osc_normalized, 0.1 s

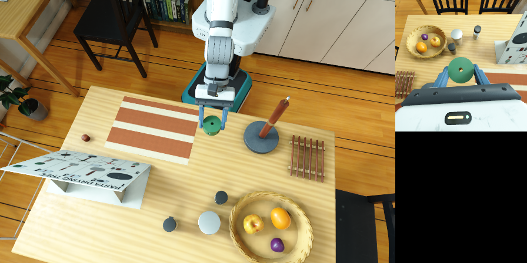R 662 270 1081, 56 25 -79, 41 -91 0, 57. Base. Camera 924 382 1719, -32 -20 -93, -50 87 -2

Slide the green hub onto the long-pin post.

[-0.090, 0.105, 0.054, 0.008, 0.007, 0.055, 0.15, 0.000, 0.000, 0.000]
